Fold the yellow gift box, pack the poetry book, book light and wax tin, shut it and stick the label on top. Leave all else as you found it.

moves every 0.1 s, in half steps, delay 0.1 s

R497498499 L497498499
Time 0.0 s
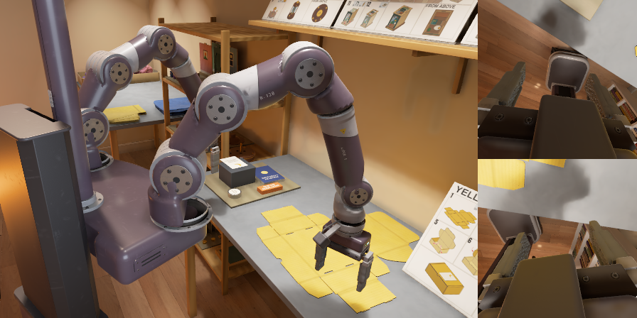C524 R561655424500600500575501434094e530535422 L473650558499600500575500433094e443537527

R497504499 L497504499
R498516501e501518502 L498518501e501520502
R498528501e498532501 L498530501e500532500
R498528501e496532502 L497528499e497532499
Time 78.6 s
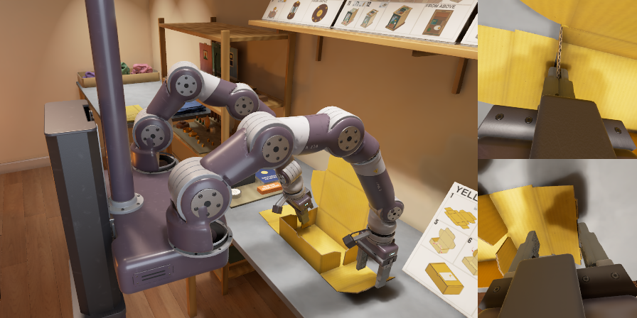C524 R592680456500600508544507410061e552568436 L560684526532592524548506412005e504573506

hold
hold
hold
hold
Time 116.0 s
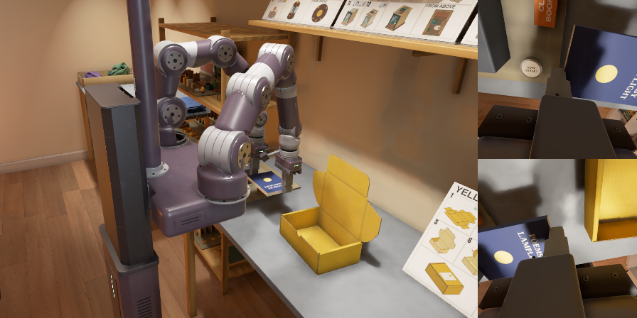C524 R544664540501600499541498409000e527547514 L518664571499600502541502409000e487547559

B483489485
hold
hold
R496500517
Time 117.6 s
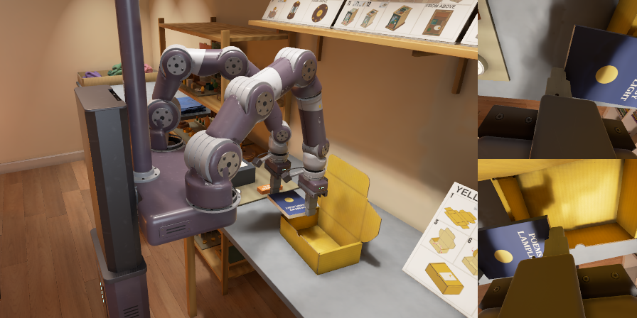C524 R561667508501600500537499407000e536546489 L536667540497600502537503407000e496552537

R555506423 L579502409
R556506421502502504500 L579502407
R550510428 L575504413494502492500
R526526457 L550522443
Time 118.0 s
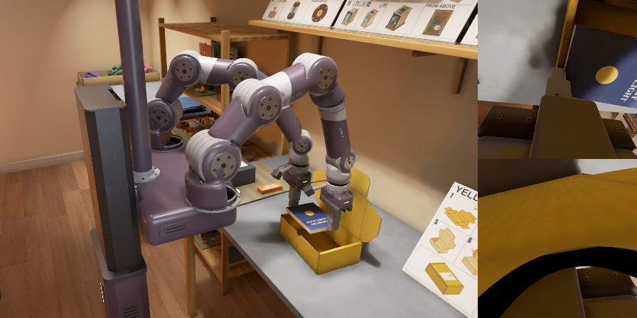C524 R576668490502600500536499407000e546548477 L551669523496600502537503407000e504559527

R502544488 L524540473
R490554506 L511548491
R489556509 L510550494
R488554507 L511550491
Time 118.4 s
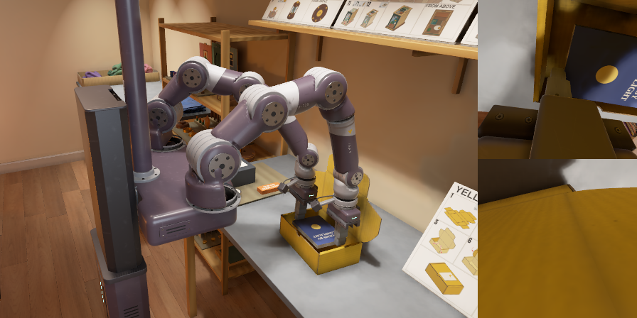C524 R579678486501600500536499407000e551555474 L554679519497600501536502407000e509568523

R489552505 L513546490
R489540505 L513532490
R487526505 L511518491
R488518507 L510512492
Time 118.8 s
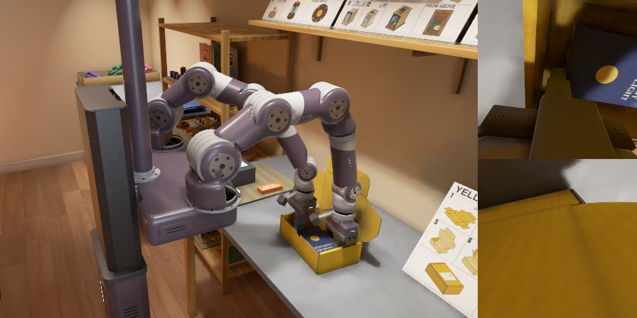C524 R579688486502600499536499407000e555565475 L554690518497600501536502407000e512577523

R488516507 L511510491
R488510507 L512504493
hold
R488502507 L512500493
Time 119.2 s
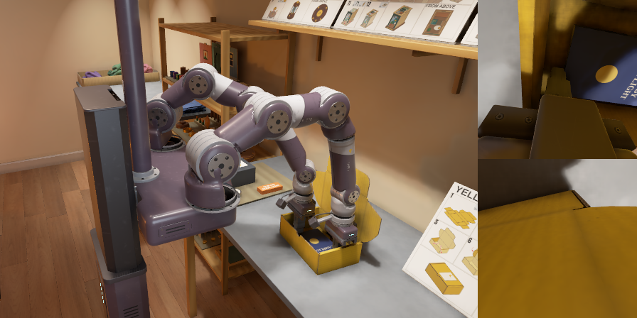C524 R579691486502600500536499407000e556568476 L554692518498600501536502407000e512579523

hold
R490502506
R494500500 L506500500
R500494496 L500496504
R500470496 L498470505
R495436498 L496436502
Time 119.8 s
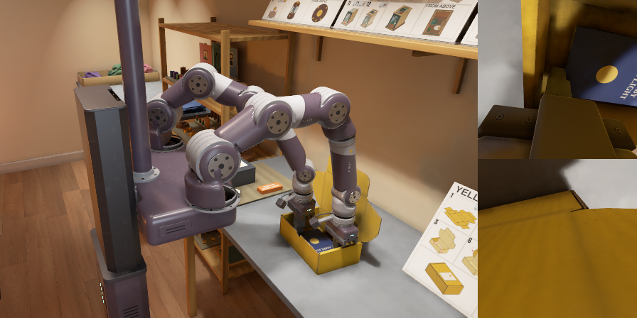C524 R579691485501600500536499407000e556568475 L554691519499600500536501407000e512579524

R469396498 L501396491
R448374504 L492374486
R448410532498508501500 L440406505500498500500
R459462562499518503540 L384458528501494502540e431430517
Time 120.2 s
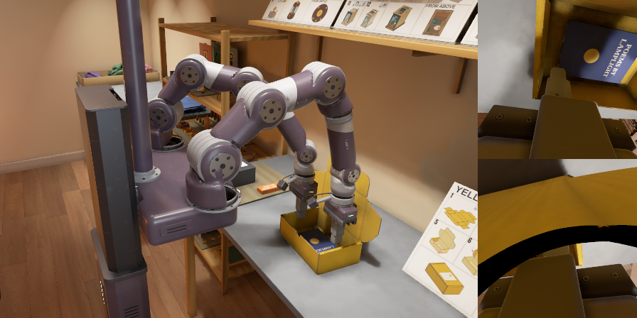C524 R574671485501600501536500407000e548549473 L554672518501600500536500407000e506562523

R463486589501522502540 L371484538501492502540e426448520
R458488599501522502540e482500531 L381488536501492502540e434454518
R456488602501522502522 L384488533502494504540
R453488601500522500500 L382488529502494504540
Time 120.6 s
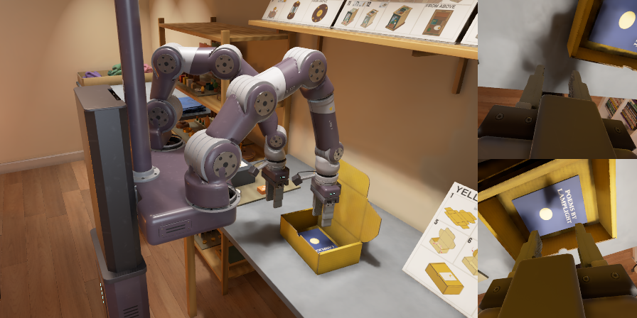C524 R566665503500600500522500402058e540545483 L529665524502600500541499409040e491549527

R453486601502520499500e478506531 L382488529501494502500e449460517
R457486595502520499500e479506522 L390488528499494503500e470460517
R474492558 L431492517e489474511
R490498519500504500500 L476498505502498504500
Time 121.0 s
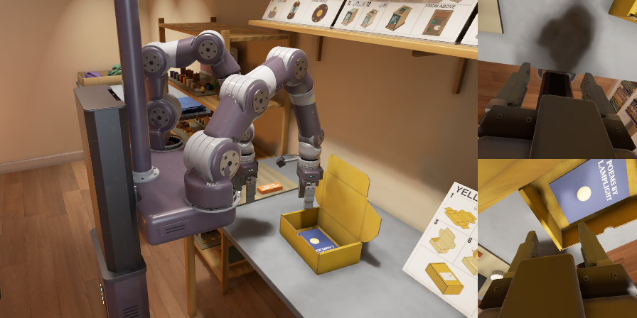C524 R556662524500600500506500400062e530547494 L505662531501600500545499411080e480539531

R499500503
hold
L497498499
hold
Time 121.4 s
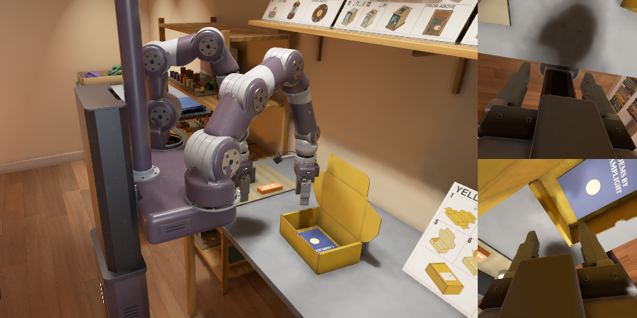C524 R555662527500600500504500400062e530547496 L502662532500600500546501411080e480539531

L496498500
R499498498 L496498500
L497498499
hold
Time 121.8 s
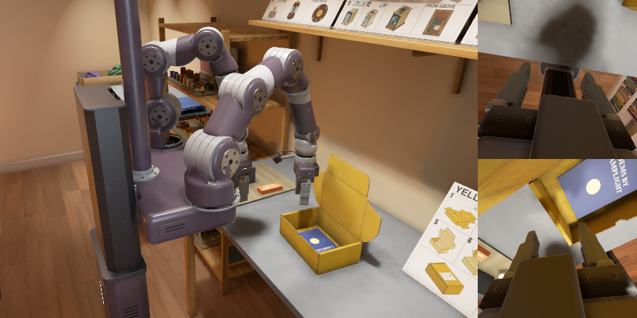C524 R555662527500600500504500400062e530547496 L501662532500600500546501411080e480538531

hold
B500500501
B501502508
B502505522
R498498501 B503508538
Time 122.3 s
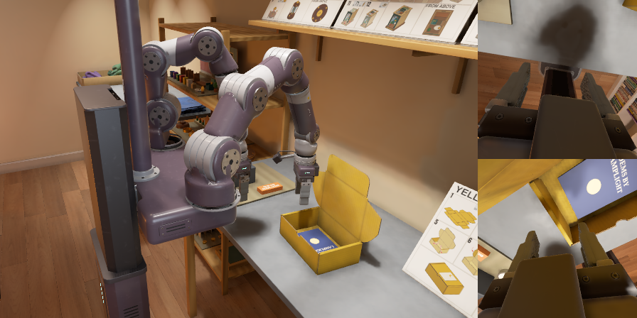C524 R554662528500600500505500400062e529547497 L501662532500600501547501412080e479538532

B505511551
B506514560
B506515567
B506515569
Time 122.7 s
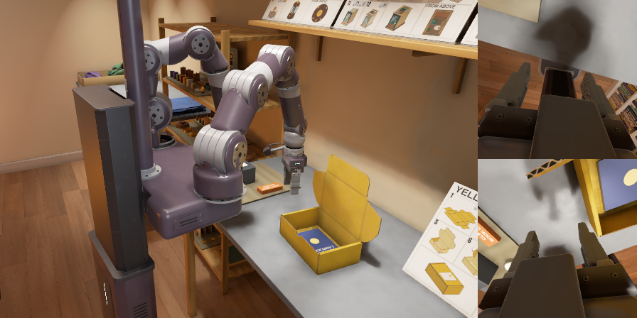C524 R546662547500600500520500402062e526547513 L493662544499600500559501419080e471538540

B506515567
B505514561
B504512551
B503509538
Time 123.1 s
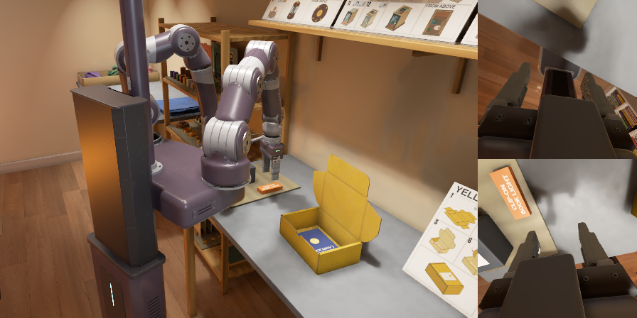C524 R530662572500600500539500408062e517547534 L478662558500600500574500433080e458538550

B502505523
hold
hold
hold
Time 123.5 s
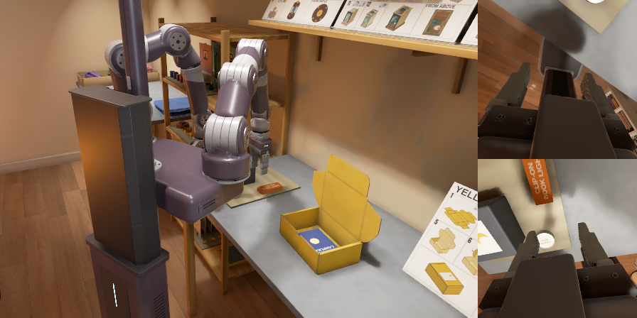C524 R522662581500600500546500411062e512547542 L471662563500600500579500439080e452538553

hold
hold
R520518527 L515498515
R544538553 L534498531
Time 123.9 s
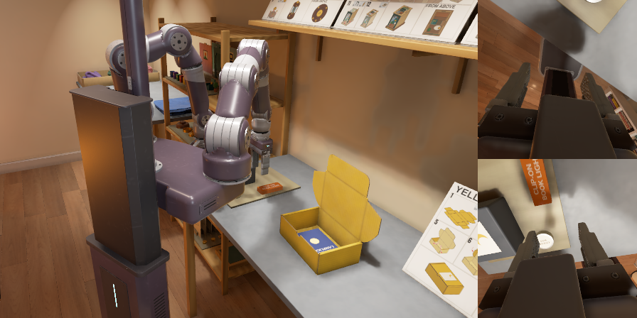C524 R522662580500600500546500411062e512547541 L472662562499600500579501439080e452538553

R554546564 L543500536
R551550561 L543500536
R528570536 L540498535
R506588508 L538496534
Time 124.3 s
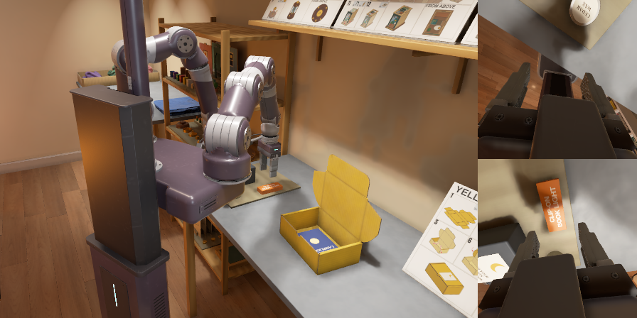C524 R533672593499600499546500411062e519562549 L481662570499600500579501439080e456541557

R499582498 L538496534
R498562496 L536498531
R499532498 L523498519
R499508498 L507498506
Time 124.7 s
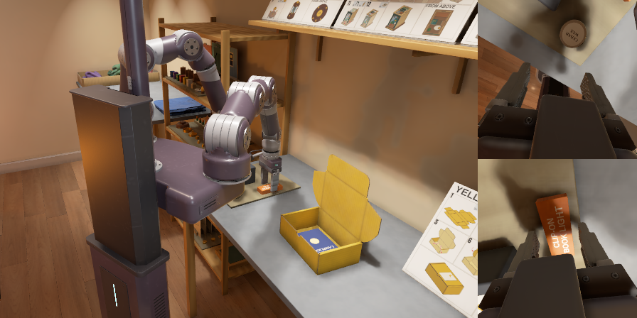C524 R534689595500600500546500411062e520577552 L489662578499600500579501439080e460543561

hold
hold
L499498498499500498500
R500500500500500500469
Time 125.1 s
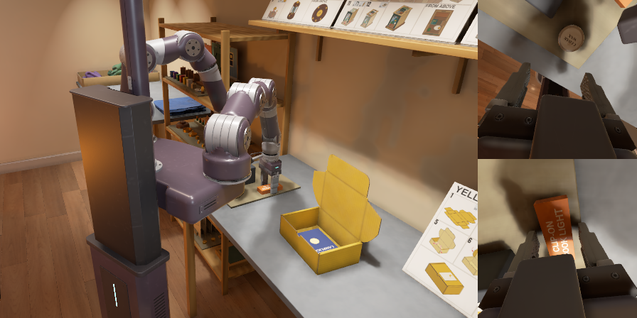C524 R534690595500600500546500411062e520578552 L490662579499600500579501439080e461544561

hold
R499498498
hold
hold
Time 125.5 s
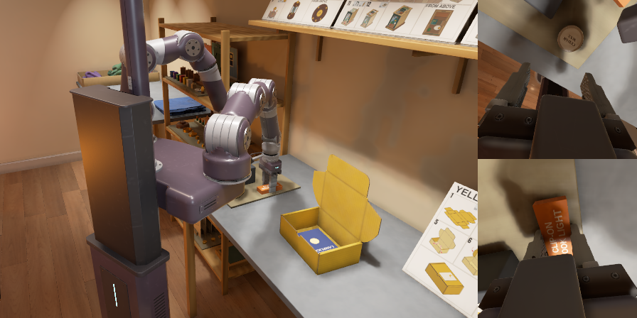C524 R534690595500600500546500411039e520579552 L490662579500600500579500439080e461544561

hold
R499498498500500500490
hold
L502500499
hold
L501498497
hold
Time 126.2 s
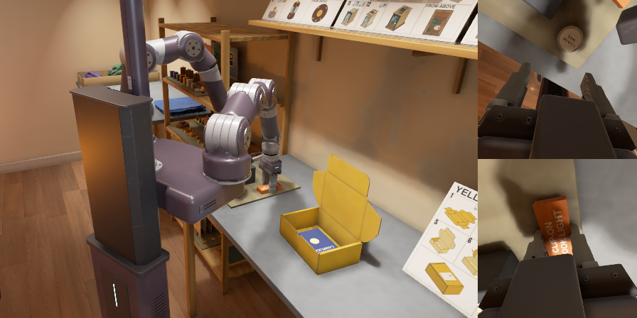C524 R534690595500600500546500411039e520579552 L491662579500600500579500439080e461544561

hold
R502462499
R508426499 L502500499
R526410496 L514510503
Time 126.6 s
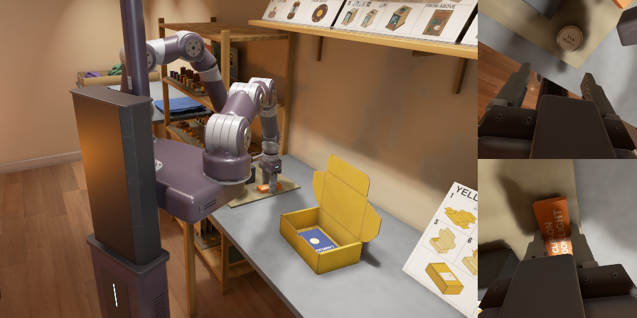C524 R534687595500600500546500411039e520576552 L491662579500600500579500439080e461544561

R546408490 L532524509
R554416480 L542542513
R551432471 L542558513
R530460477 L527578508
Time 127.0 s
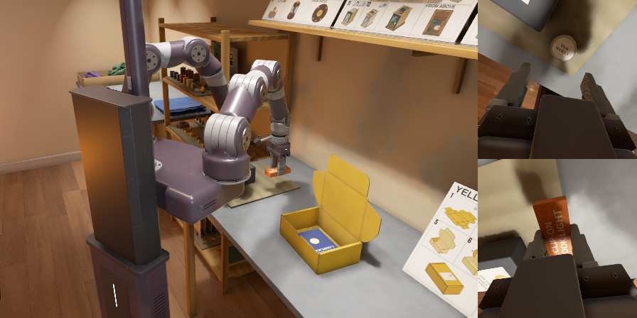C524 R542668593500600501546501411039e524562546 L497668581500600499579500439080e466550564

R507484491 L507592501
L497582499
R497498499499500498500 L497560499
L497530499
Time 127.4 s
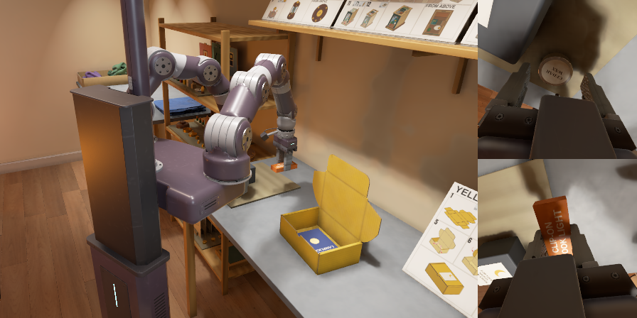C524 R546663590500600500546500411039e526558544 L500686582499600499579500439080e474565567

hold
hold
hold
R497498499 L499500498
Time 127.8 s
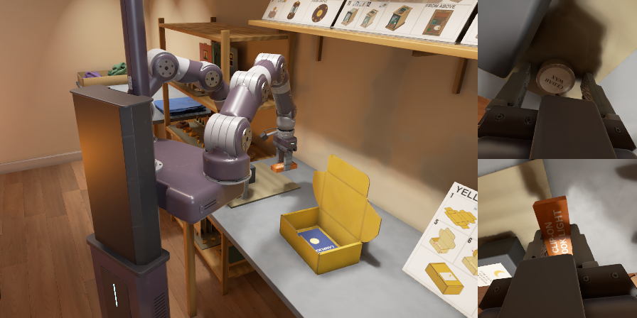C524 R546663590500600500546500411039e525557544 L500690582500600500579500439080e475569568

L499500498500500500466
hold
hold
hold
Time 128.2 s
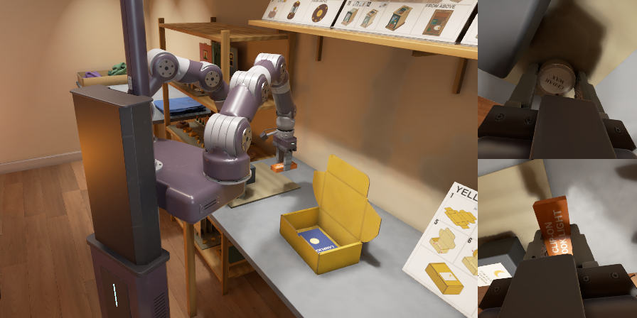C524 R546663590500600500546500411039e525557544 L500690582500600500579500439055e475569568

hold
hold
L497462499
L497422499
L499392498
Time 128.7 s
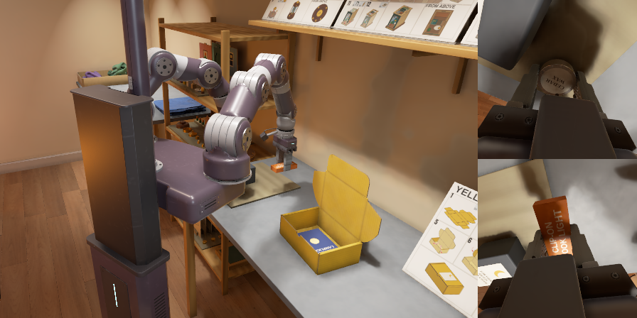C524 R546663590500600500546500411039e525558544 L500685582500600500579500439055e474566567

R491496495500496500500 L498384505
R456494481500476500500 L491416542
R418494469500454500500 L486458581
R401494465500446500500 L481478601
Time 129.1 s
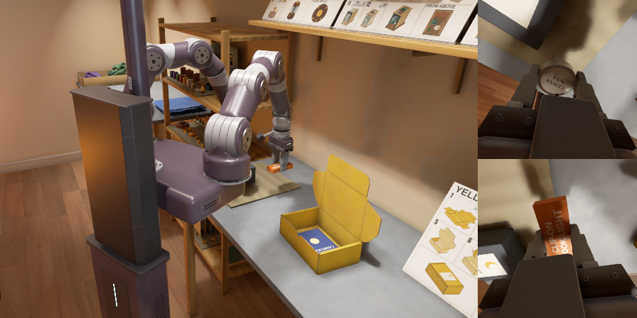C524 R540663587500600500557500418039e523555543 L500665588500600499579499439055e467550566

R405494463498448501500 L481480596
R440494475498468501500 L487486559
R480496489499488503500
R498498494
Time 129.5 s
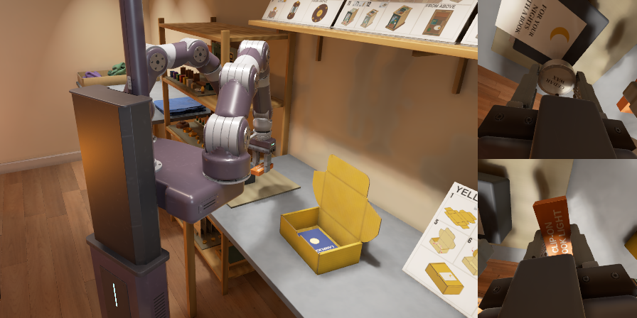C524 R524662582501600500579499439039e513548542 L497662604500600499579499439055e463551575

hold
hold
hold
hold
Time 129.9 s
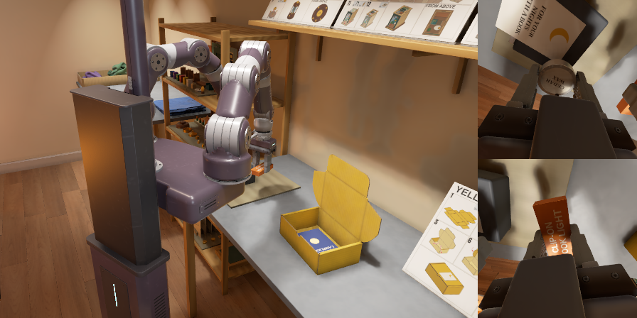C524 R524662582500600500579500439039e513548542 L497662604500600500579500439055e463551575

hold
R500498500
hold
hold
hold
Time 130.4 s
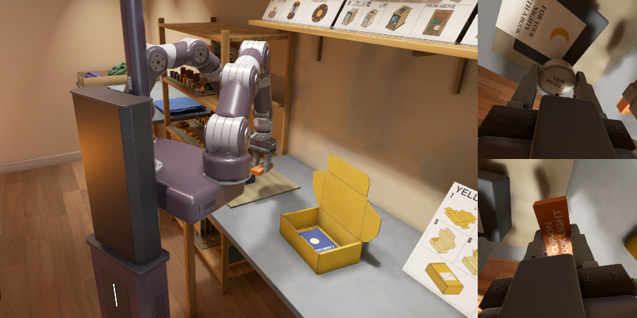C524 R524662582500600500579500439039e513548542 L497662604500600500579500439055e463551575

B499498497
B497494487
B493488473
R501498493 L502496495 B489481459
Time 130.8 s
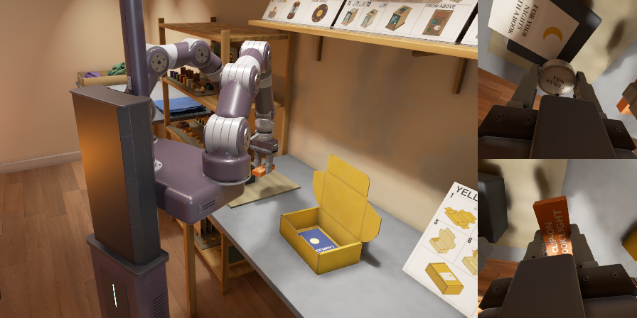C524 R527662579500600499578500437039e515548539 L500662601500600499577499437055e465551574

L503496492503500501500 B486475448
B483471439
B481469432
B480467428
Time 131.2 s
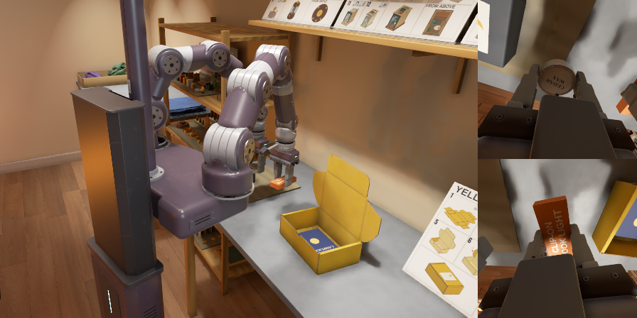C524 R545662551500600500566500425039e525548518 L522662578500600500566500424055e481551559

B480467428
B481469431
B483471437
B485475446
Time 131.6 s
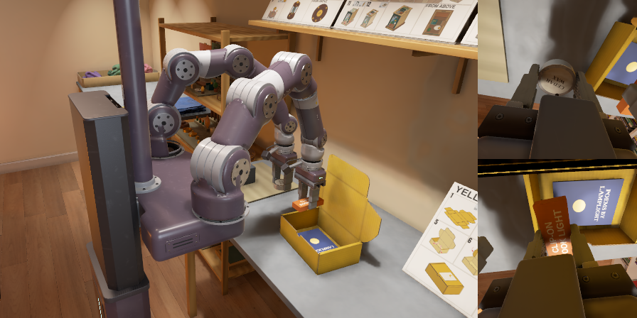C524 R559662513500600500548500412039e533548485 L543662544500600500548501412055e499551534

L497498503 B488480457
B492486469
B496492483
hold
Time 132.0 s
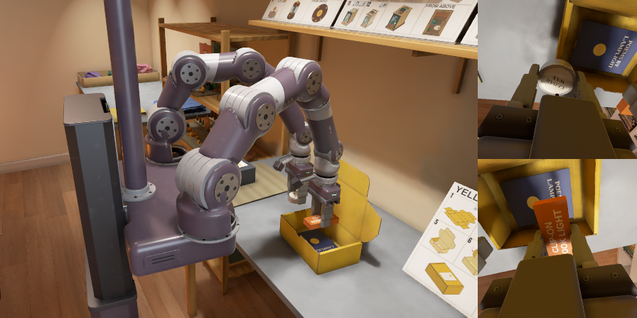C524 R564662491500600500537500407039e534548464 L552662524500600501537501407055e507551517

hold
hold
hold
hold
